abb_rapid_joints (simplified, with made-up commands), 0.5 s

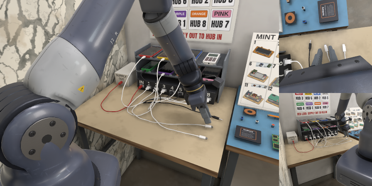R joints 39 55 86 -41 36 100, 402 -384 44, -11 -40 -91, -97 26 0, 24. Torso joints 520. Base. Camera -161 -204 471, 87 10 -49, 7 -100 -7
MoveAbsJ [38.7,55.2,85.9,-41.2,35.8,99.5], v10, fine, tool0;
g_MoveTo 23.6;
Set_torso [519.9];
Set_base [0.0,0.0,0.0];

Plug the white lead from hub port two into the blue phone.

MoveAbsJ [38.5,58.1,84.9,-42.8,34.7,102.2], v40, fine, tool0;
g_MoveTo 19.6;
